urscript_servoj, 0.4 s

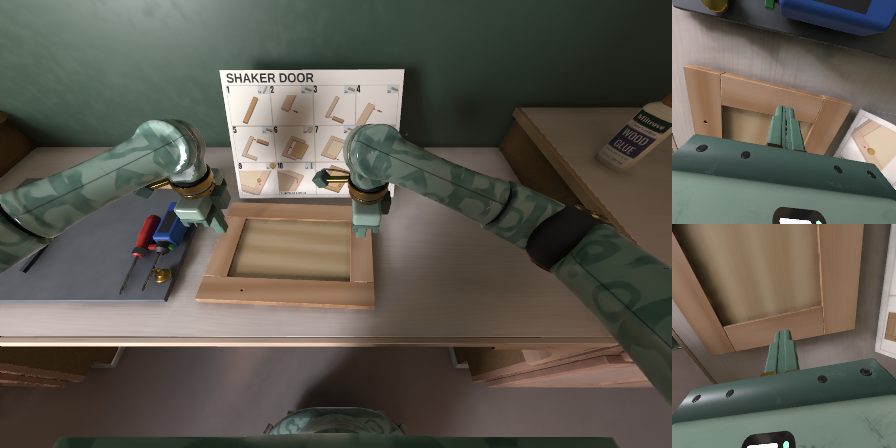R joints 74 18 -69 94 109 -127 25, 497 -54 826, 0 1 -100, 100 -3 0, 0. L joints 72 47 -66 101 110 -117 -4, 511 254 825, 0 1 -100, 100 -4 0, 0. Torso joints 244. Base. Head 0 53. Camera 180 0 1271, 60 0 -80, 0 -100 0
servoj([1.2876, 0.3079, -1.2106, 1.6353, 1.8942, -2.2129, 0.4383]) # right
rq_move(255) # right
servoj([1.2618, 0.8210, -1.1537, 1.7652, 1.9131, -2.0388, -0.0674]) # left
rq_move(255) # left
set_torso([0.244])
set_base([0.000, 0.000, 0.0000])
set_head([0.0001, 0.9218])

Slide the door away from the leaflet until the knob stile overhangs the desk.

servoj([1.2855, 0.1910, -1.1221, 1.2738, 1.7376, -2.1266, 0.1210]) # right
servoj([1.2768, 0.6280, -1.1028, 1.4078, 1.8174, -2.0243, -0.2637]) # left
rq_move(243) # left
set_base([0.000, 0.000, 0.0001])
